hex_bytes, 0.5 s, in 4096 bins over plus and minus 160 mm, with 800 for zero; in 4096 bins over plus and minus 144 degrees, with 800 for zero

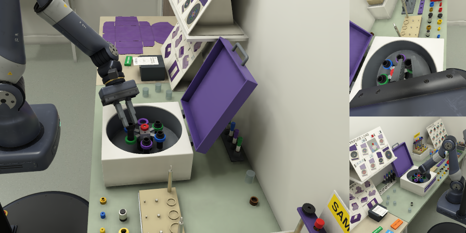R -103 622 770, 40 67 -63, -84 0 -54, 20. Base. Camera 792, 3 61 79, 100 -6 0

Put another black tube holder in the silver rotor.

6D880B8F4800800800DFF800800800
